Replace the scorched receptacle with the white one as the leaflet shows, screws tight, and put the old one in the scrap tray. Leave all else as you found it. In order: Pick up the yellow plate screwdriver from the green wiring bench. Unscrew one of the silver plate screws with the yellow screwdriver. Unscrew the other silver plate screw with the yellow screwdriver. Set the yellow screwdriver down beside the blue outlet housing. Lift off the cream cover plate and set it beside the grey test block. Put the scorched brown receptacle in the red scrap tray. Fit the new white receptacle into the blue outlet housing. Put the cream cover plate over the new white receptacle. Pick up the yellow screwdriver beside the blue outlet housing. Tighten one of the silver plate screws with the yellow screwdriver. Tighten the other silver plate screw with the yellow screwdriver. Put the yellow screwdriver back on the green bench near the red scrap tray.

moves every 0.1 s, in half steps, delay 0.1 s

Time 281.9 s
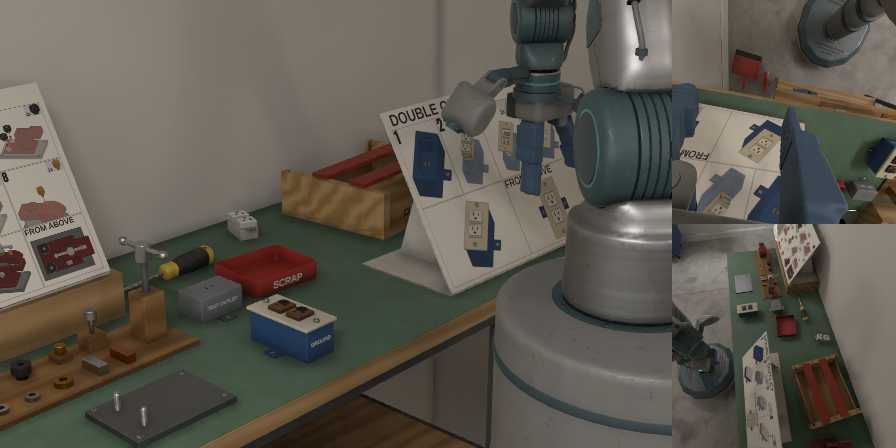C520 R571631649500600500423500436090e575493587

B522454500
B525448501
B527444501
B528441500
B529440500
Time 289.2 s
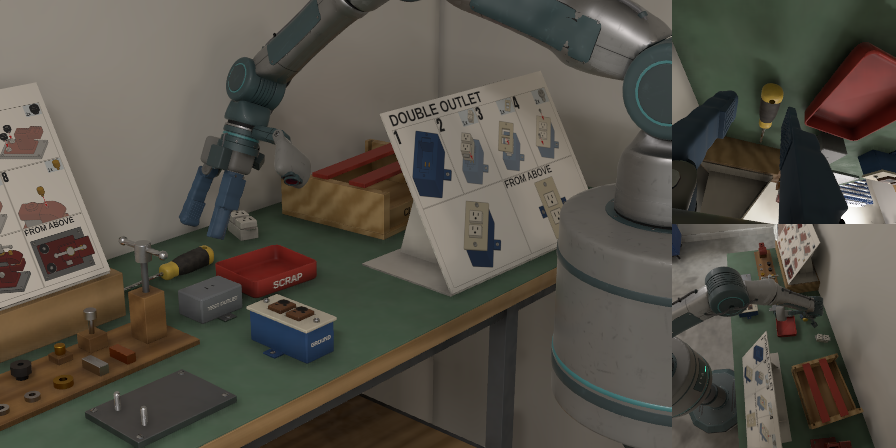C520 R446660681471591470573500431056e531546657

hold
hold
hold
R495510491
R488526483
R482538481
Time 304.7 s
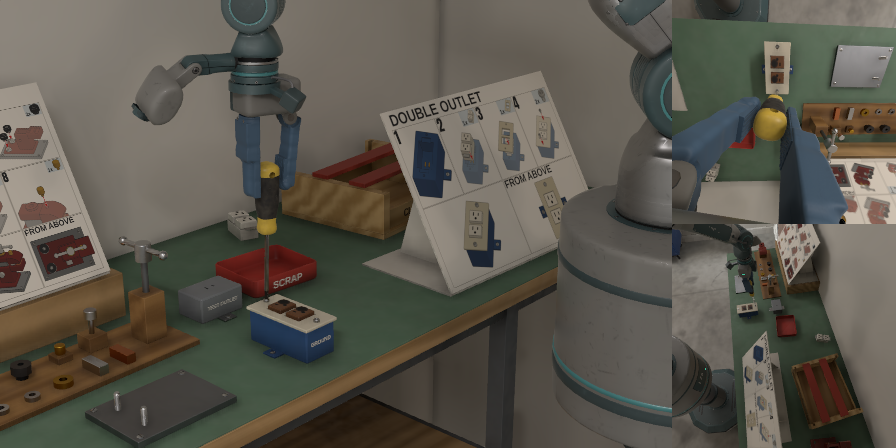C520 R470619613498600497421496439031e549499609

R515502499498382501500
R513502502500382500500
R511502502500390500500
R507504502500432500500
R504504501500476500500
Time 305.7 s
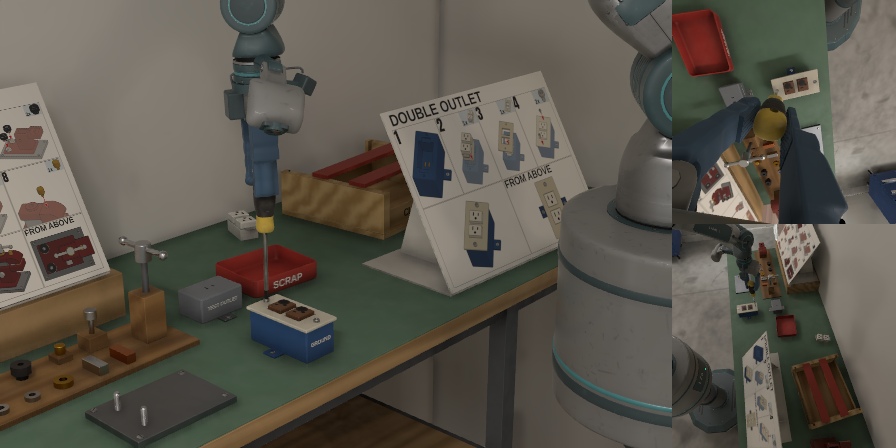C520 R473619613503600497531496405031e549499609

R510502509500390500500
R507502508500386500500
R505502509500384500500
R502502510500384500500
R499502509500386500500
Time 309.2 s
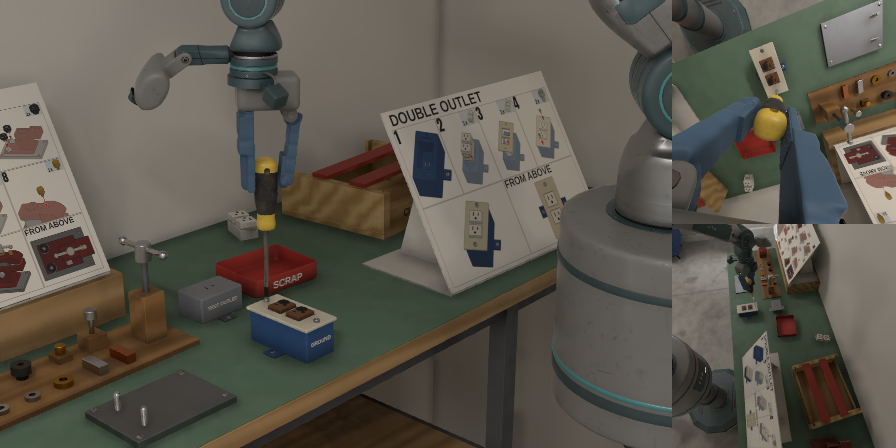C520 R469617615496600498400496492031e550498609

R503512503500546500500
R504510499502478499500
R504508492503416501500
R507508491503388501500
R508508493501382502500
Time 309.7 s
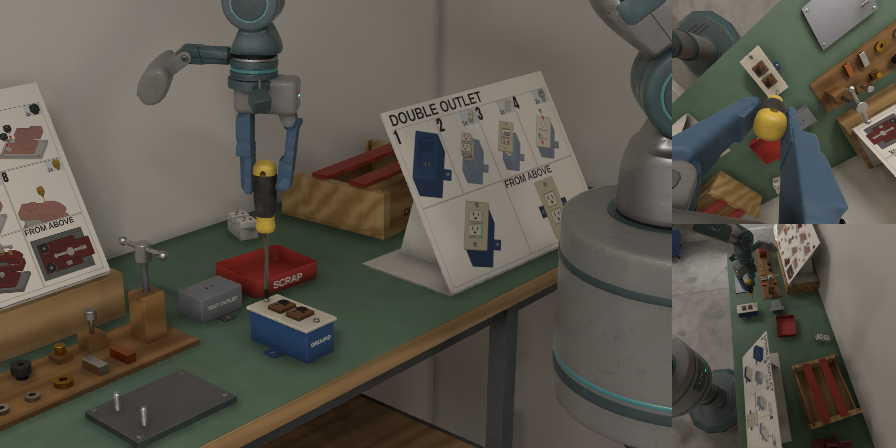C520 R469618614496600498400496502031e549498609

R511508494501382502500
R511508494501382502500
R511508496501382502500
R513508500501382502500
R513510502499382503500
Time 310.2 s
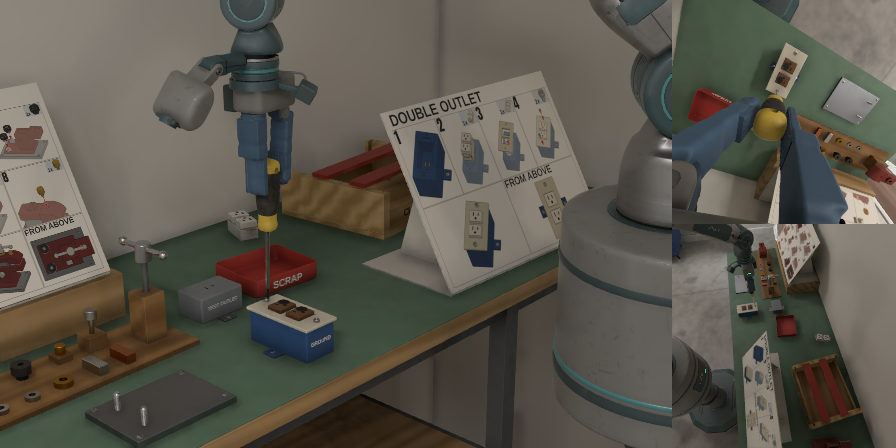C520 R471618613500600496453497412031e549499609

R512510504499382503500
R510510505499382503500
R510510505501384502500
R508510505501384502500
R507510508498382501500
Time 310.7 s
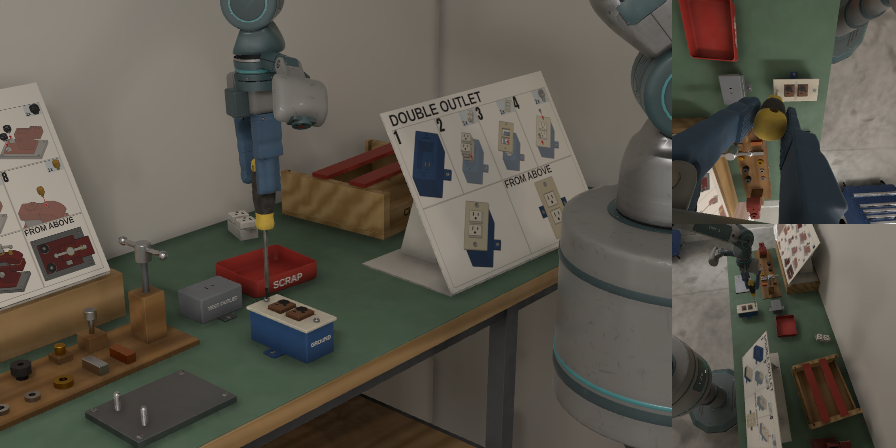C520 R474618614504600498557496418031e549499609

R503510509498382501500
R503510509498382501500
R501510508500382500500
R498510507500382500500
R498510505500382500500
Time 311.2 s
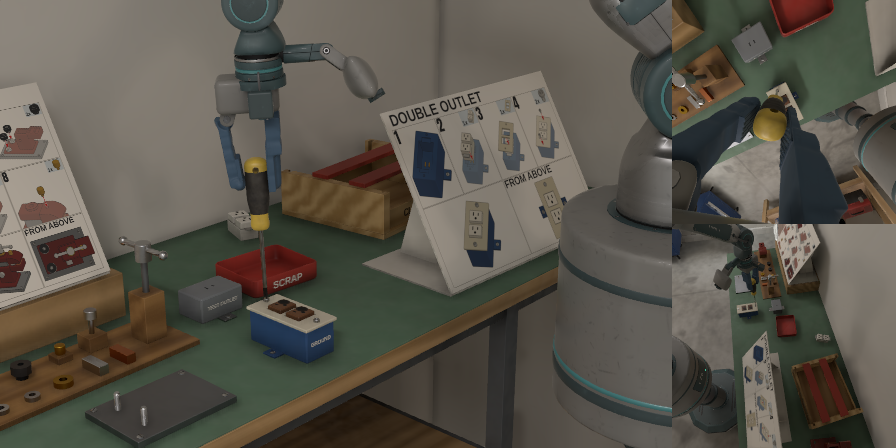C520 R474618617504600502599496515031e549499609

R497510503500382500500
R496510501500382500500
R496510501500390500500
R500510500500432500500
R504510499500476500500
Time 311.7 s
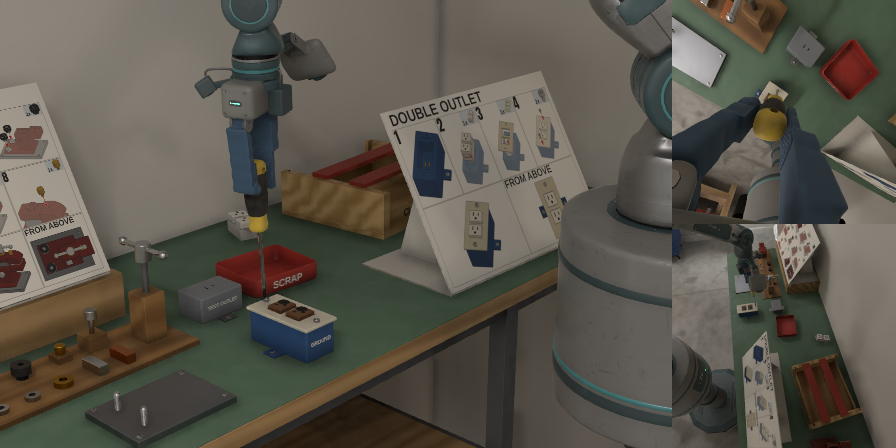C520 R471618618500600504533496594031e549499609

hold
hold
R506500500500518500500
R508492499500542500500
R512490498500570500500
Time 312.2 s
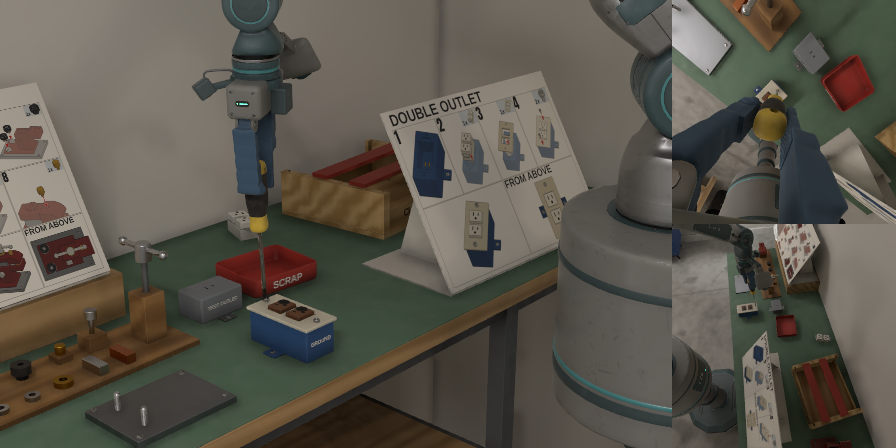C520 R471618618500600504529496596031e549498609

R514492497500594500500
R513494495500604500500
R511496494499606498500
R510496492499606498500
R507498491500606500500
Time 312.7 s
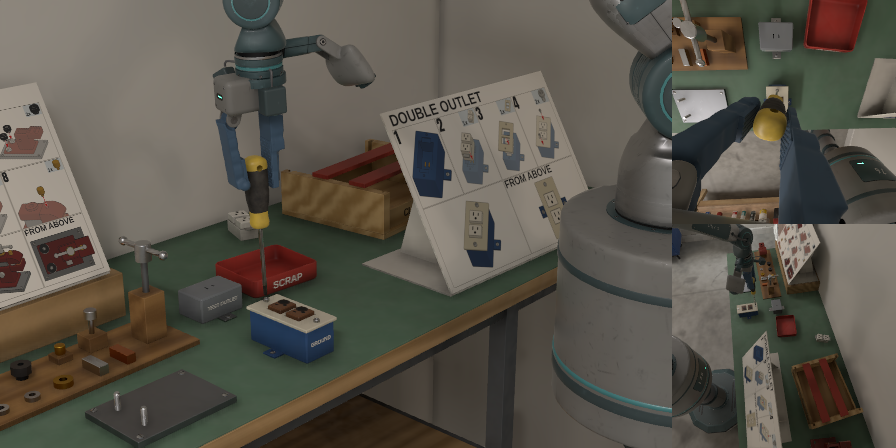C520 R474617617503600503592496540031e550498609

R507498489500606500500
R504496488498606501500
R502496489498606501500
R501496491500608500500
R497498492500608500500
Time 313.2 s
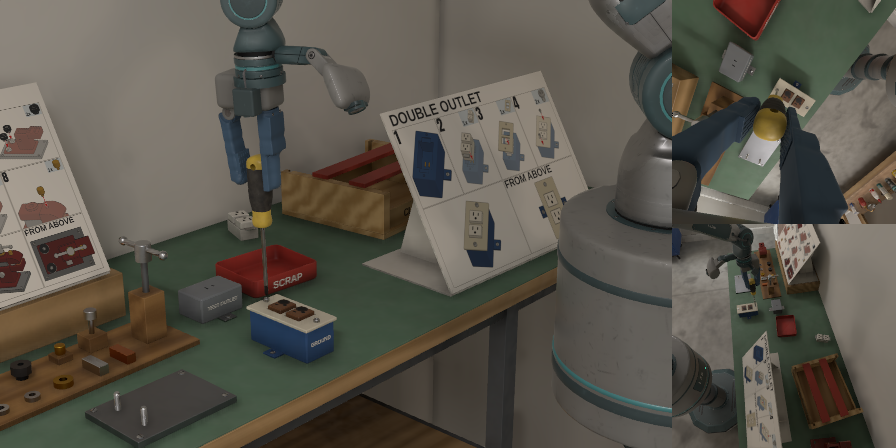C520 R474617615505600499582496443031e550498609

R495498493501606502500
R495498493501606502500
R495496493499606503500
R493496498499606503500
R494496500501606502500
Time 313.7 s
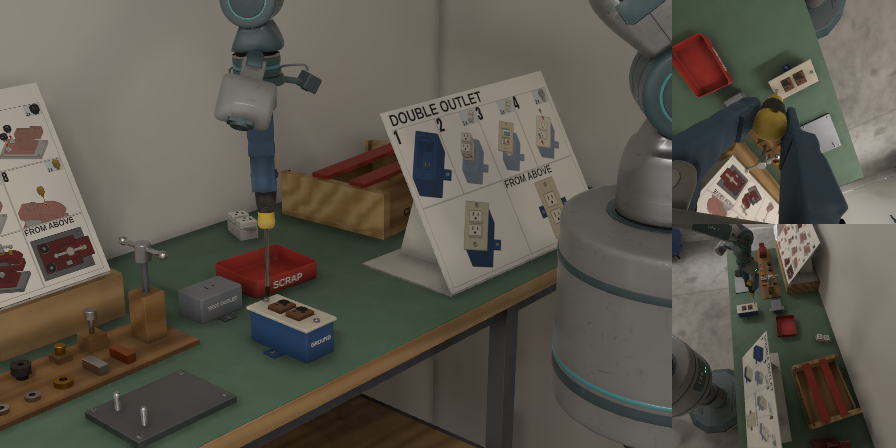C520 R472617613502600496493496400031e550498609

R492496503500606500500
R492496503500606500500
R496496506503606501500
R498498507503606501500
R498496507501606502500
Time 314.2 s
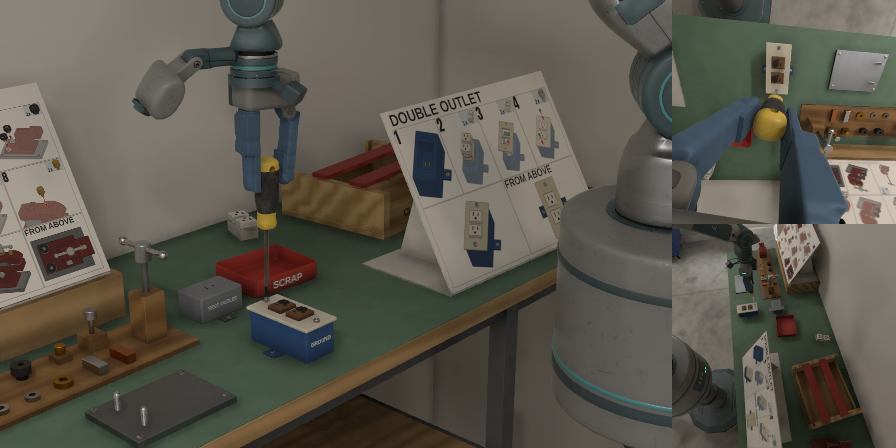C520 R470617614497600496412496454031e550498609

R499496509500600500500
R500496506502562499500
hold
R504496499502502499500
hold
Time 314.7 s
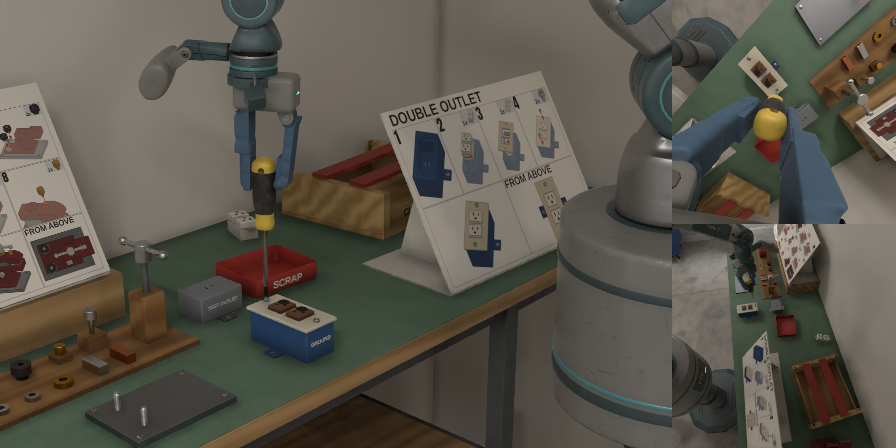C520 R469617615496600499402496520031e550498609

hold
R503506503500520500500
R504514505500528500500
R504512499500478500500
R506504494500416500500
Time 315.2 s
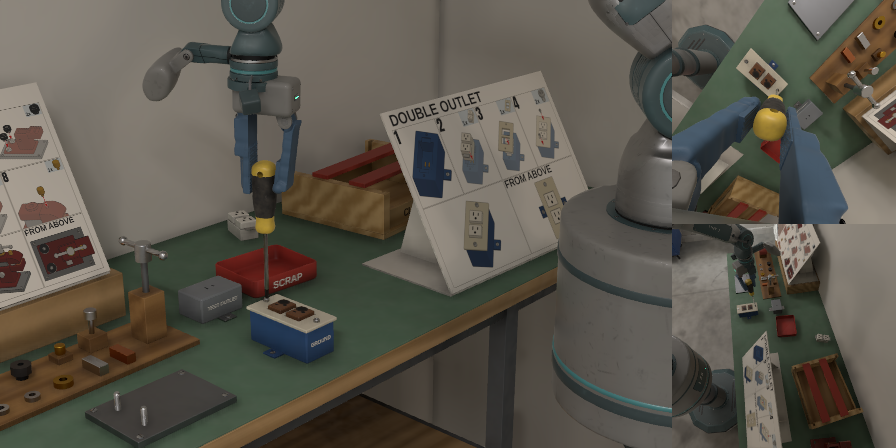C520 R469619616496600500405496531031e549498609

R507504491500386500500
R509504490500380500500
R510504492500382500500
R513504495500382500500
R514504497500380500500
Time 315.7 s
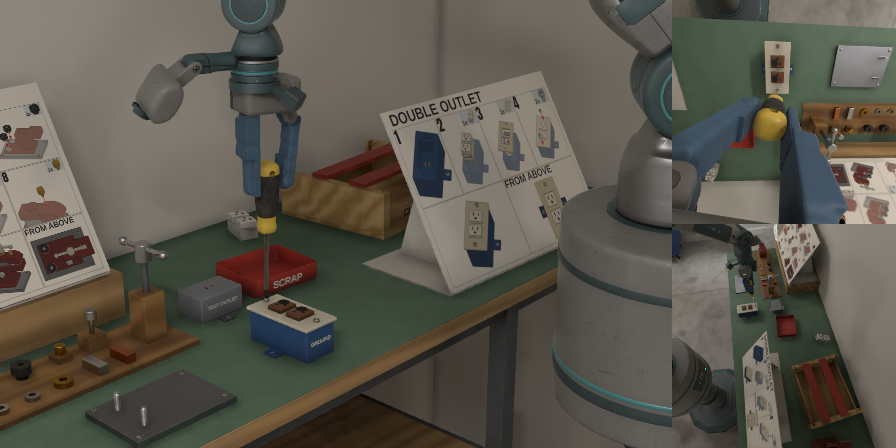C520 R470619613498600497421496439031e549498609

R513504500500380500500
R513504500502382499500
R511504502503390501500
R510504503501430502500
hold
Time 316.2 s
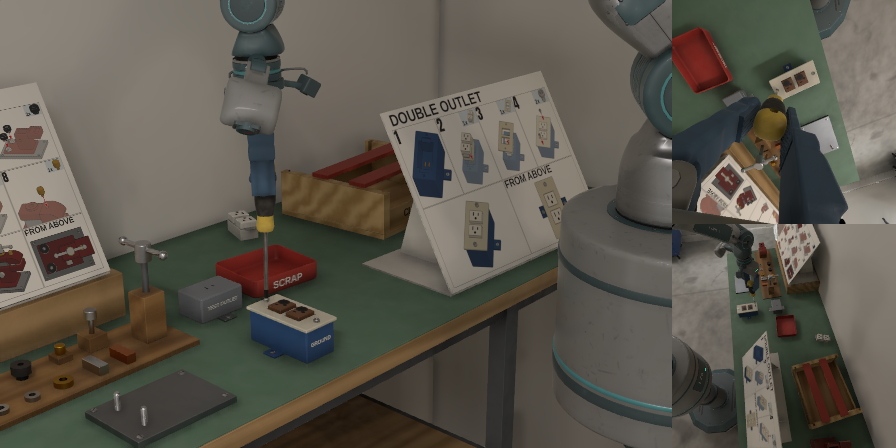C520 R473619613502600496518496402031e549499609

hold
hold
R507504502501450502500
R510504505501402502500
R509502507500386500500
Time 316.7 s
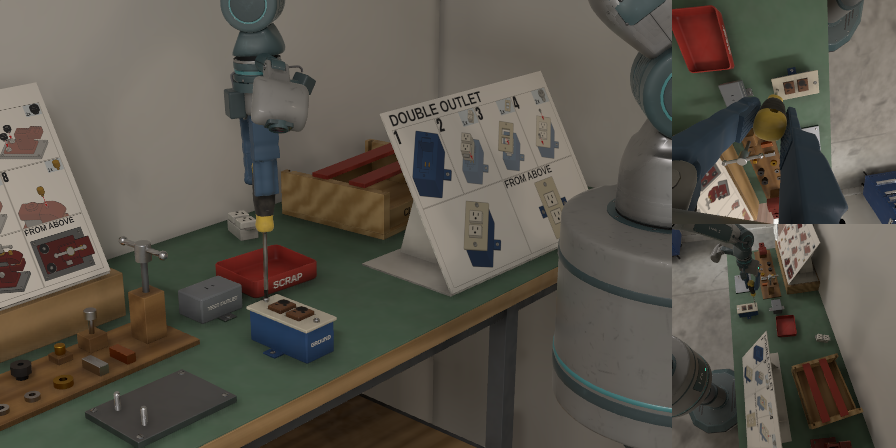C520 R473619614503600497541496409031e549499609

R505502509500384500500
R503504509500384500500
R503504509501386502500
R501504508501386502500
R499504509501384502500
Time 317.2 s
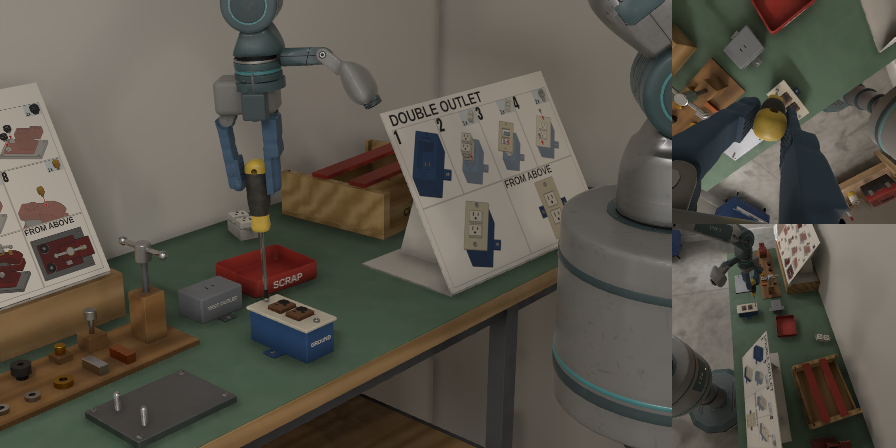C520 R474619616504600501600496494031e549499609

R496504508500384500500
R496504506501384502500
R494504502501384502500
R496502501501396502500
R500494500501454502500
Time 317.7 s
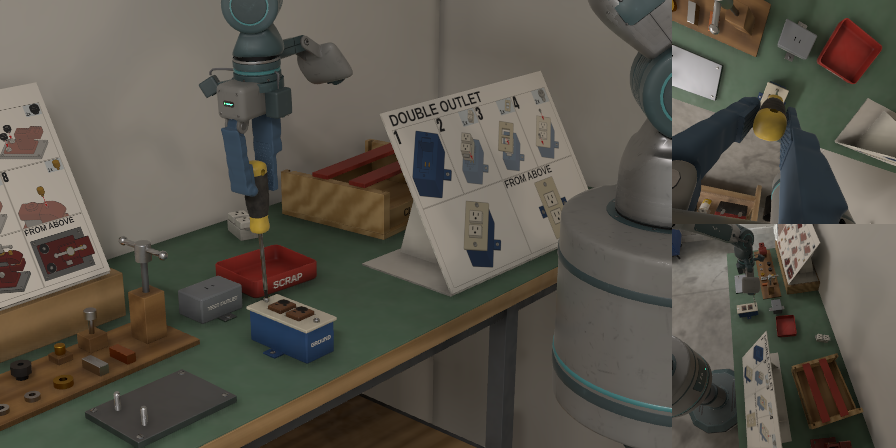C520 R472619618502600504551496586031e549499609

R506486498500518500500
R509486497500566500500
R511492496500592500500
R513496495500604500500
R511496494500606500500
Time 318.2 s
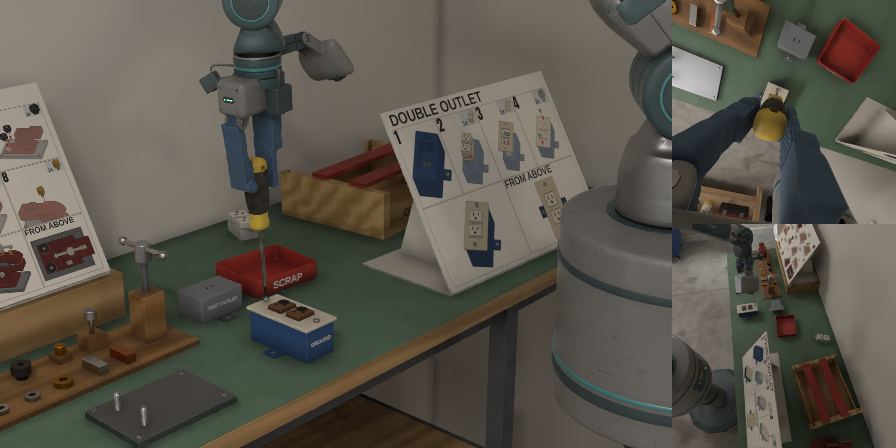C520 R473617618502600504569496573031e550498609

R508496493500606500500
R507496491498606501500
R505496490498606501500
R503496490500606500500
R500498489500606500500
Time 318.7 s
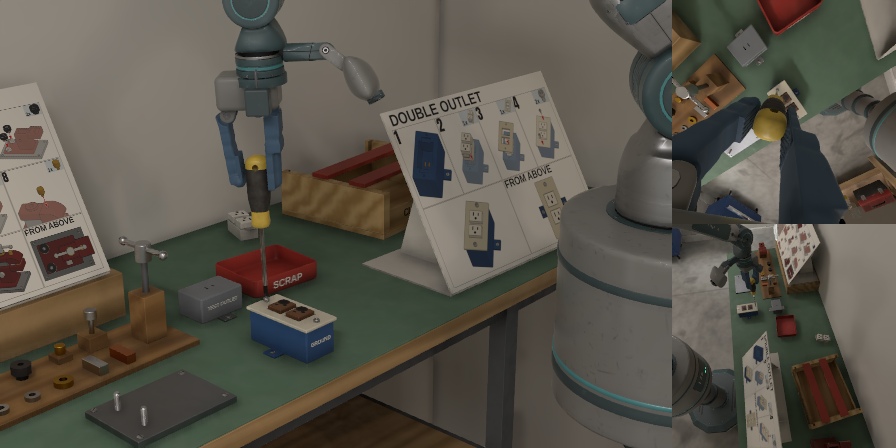C520 R474617616504600500598496479031e550498609

R500498489498606501500
R499496492498606501500
R496496495498606501500
R494496496501606502500
R494498496501606502500
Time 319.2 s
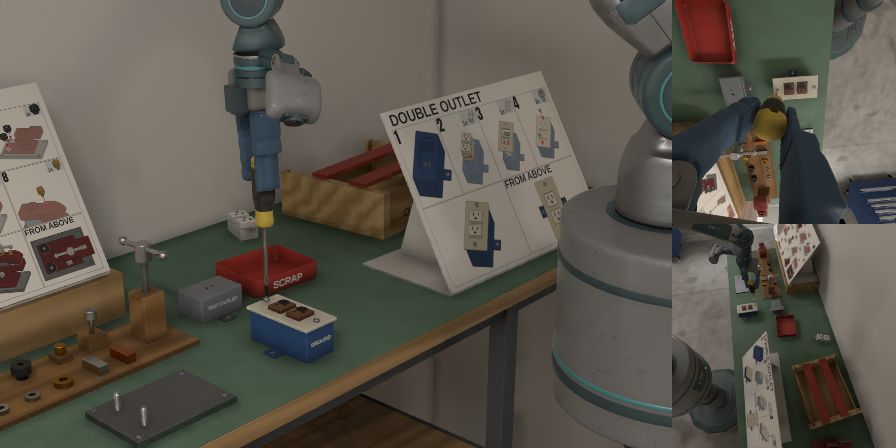C520 R473617613503600496534495406031e550498609

R495496498501606502500
R494496500500606500500
R492496503501606502500
R493498505501606502500
R498496505501606502500
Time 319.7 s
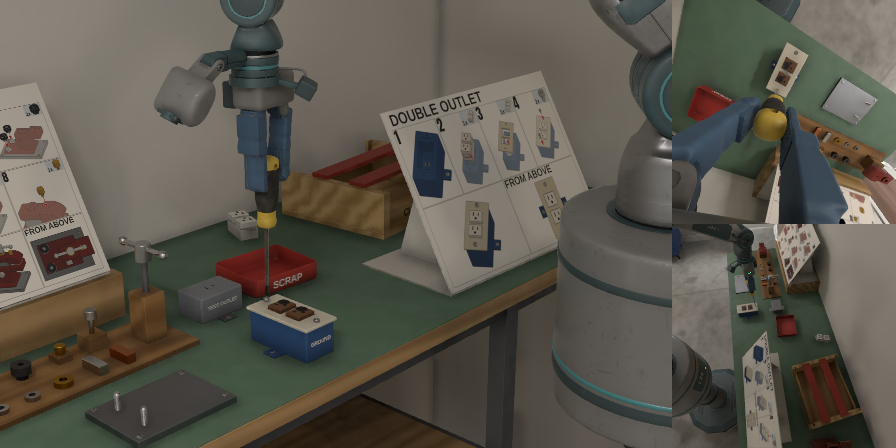C520 R470617613499600496437496422031e550498609

R498496507500606500500
R498496507500606500500
R499498509503602501500
R503506508503582501500
R503512503502546499500
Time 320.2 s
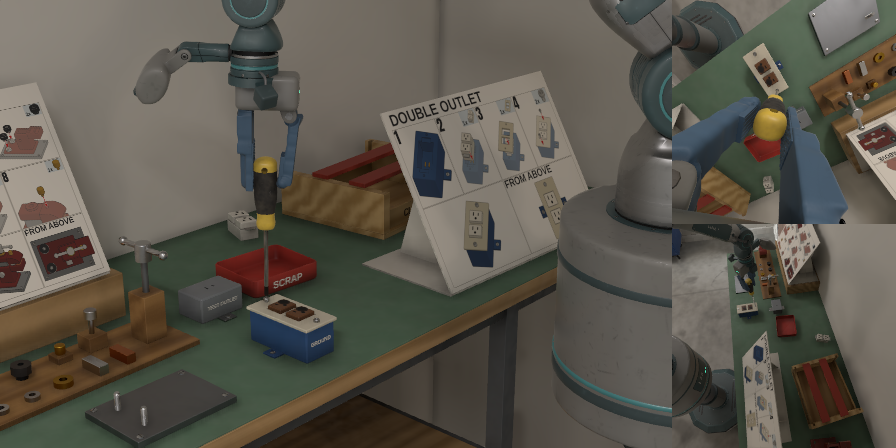C520 R469617615496600499401496511031e550498609

R503510497502478499500
R504504492500416500500
R507504491500388500500
R507504491500384500500
R510504492500382500500
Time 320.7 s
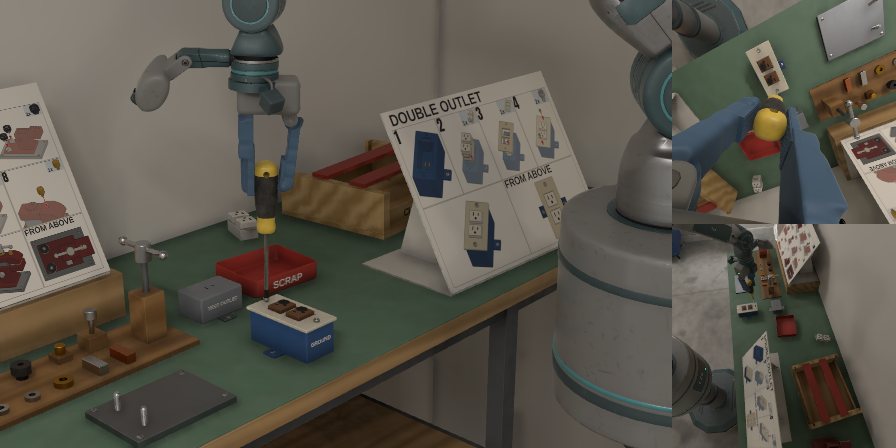C520 R469618614496600498402496480031e549498609

R512504493500382500500
R513504495500382500500
R514504497500384500500
R513504502500384500500
R514504503500382500500
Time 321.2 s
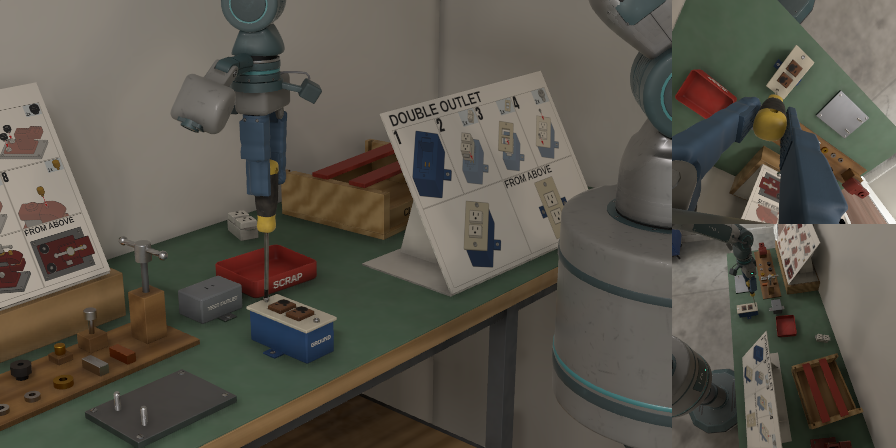C520 R472618613500600496474496404031e549498609

R512504504501382502500
R511504507501382502500
R507504508500382500500
R505504509500384500500
R505504509501384502500
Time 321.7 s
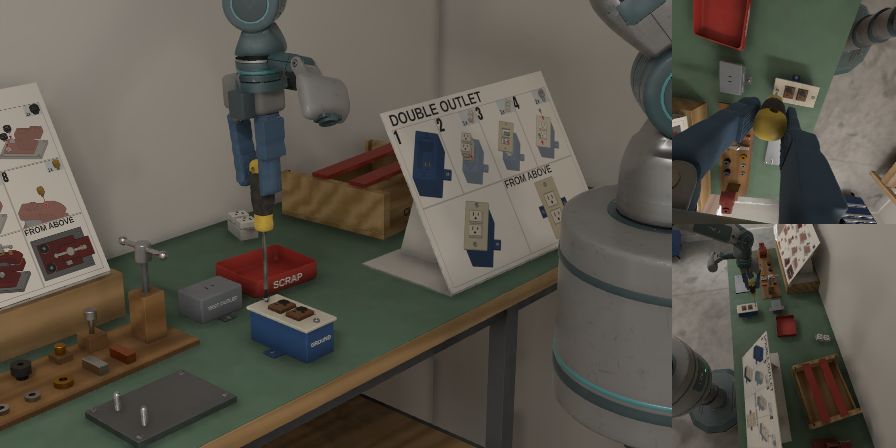C520 R474618615504600498574496433031e549499609

R503504509501382502500
R501504508501382502500
R498504507501382502500
R496504506501382502500
R495504504501384502500
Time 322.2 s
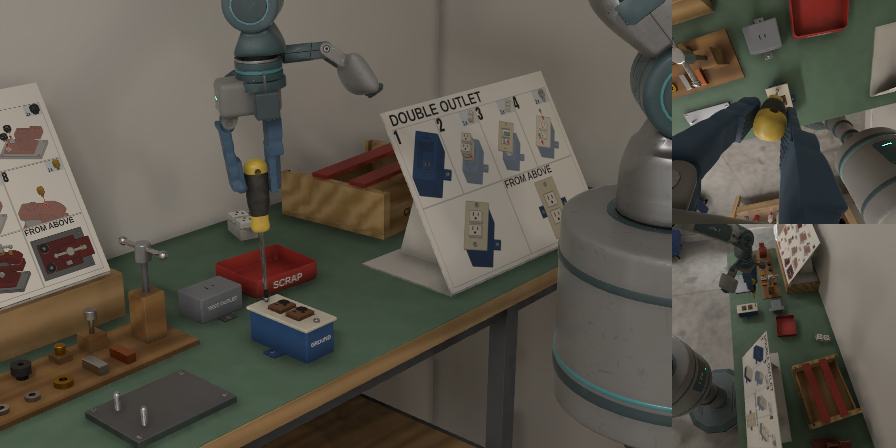C520 R474618617504600502593496536031e549499609

R494504502501384502500
R494504502499390503500
R498504501499430503500
hold
R504504499501496502500
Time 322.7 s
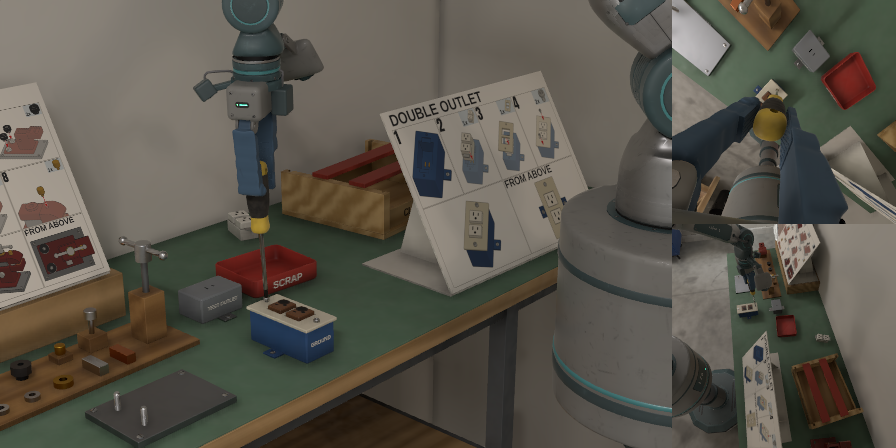C520 R472618618500600504525496597031e549498609

hold
R504504499500502500500
R504494499500518500500
R506486500500540500500
R510484498501570502500
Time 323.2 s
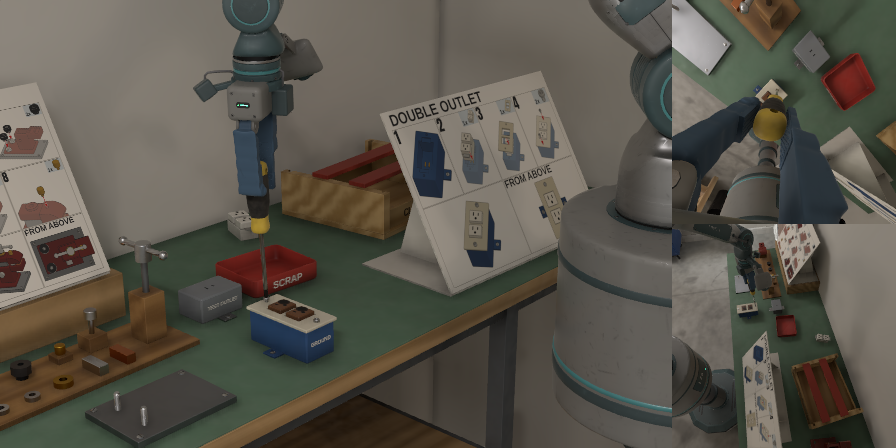C520 R472618618500600504530496595031e549498609

R513490495500594500500
R512496493499604498500
R511498494499606498500
R508498493500606500500
R507496491498606501500
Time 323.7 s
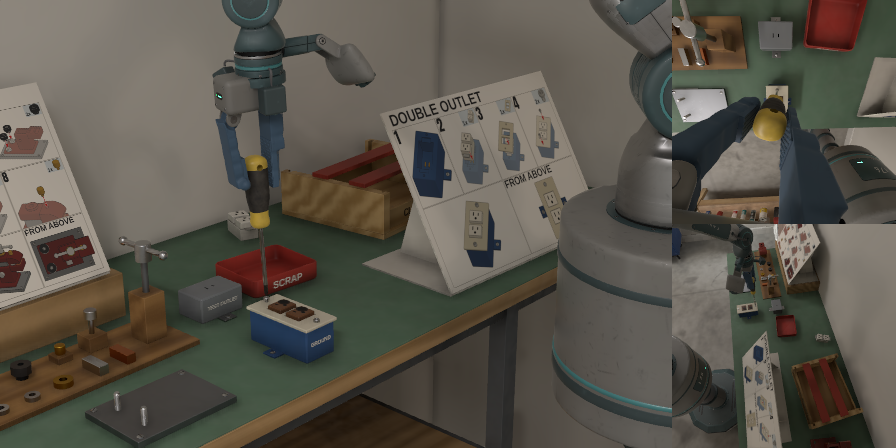C520 R474617617503600503592496540031e550498609

R507496489498606501500
R503496490500606500500
R500496489500606500500
R498498490498606501500
R499498492498606501500
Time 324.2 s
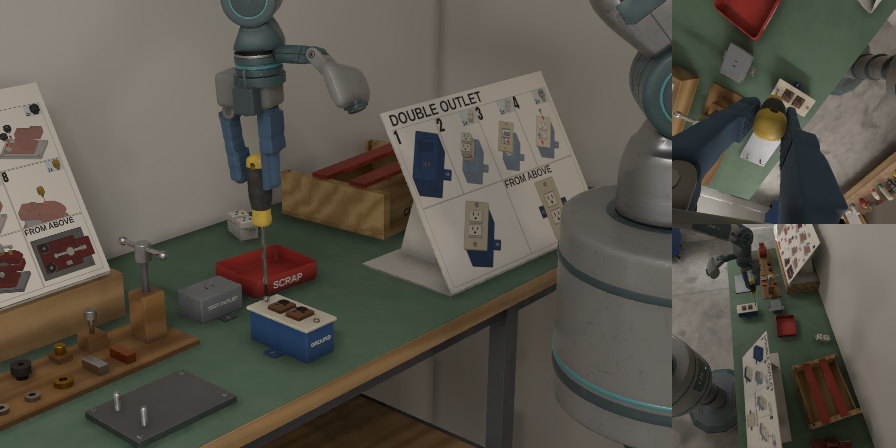C520 R474617615504600499582496443031e550498609

R497496492500608500500
R495496493501608502500
R494496496501606502500
R494496500501606502500
R492496501501606502500
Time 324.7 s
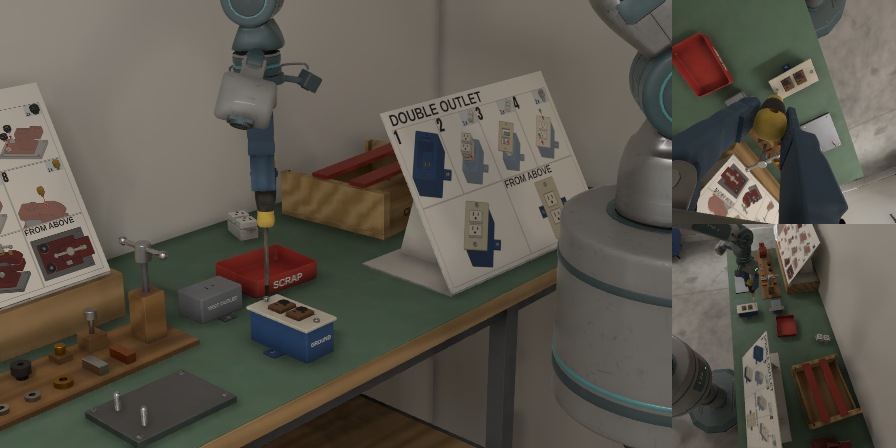C520 R472617613501600496493496400031e550498609

R494498502501606502500
R495498504501606502500
R496496506501606502500
R496496508500606500500
R499496509500606500500
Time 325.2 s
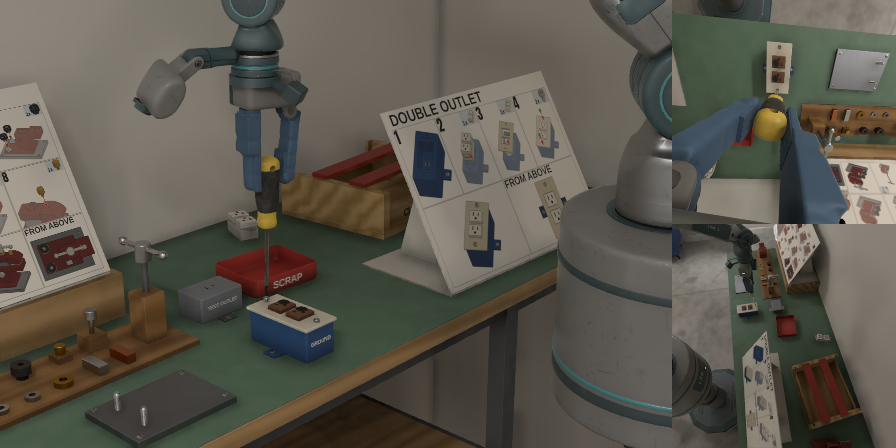C520 R470617614497600497411496454031e550498609

R499498509503602501500
R502506506503580501500
R503512503502546499500
R504508499502478499500
R504502492500414500500
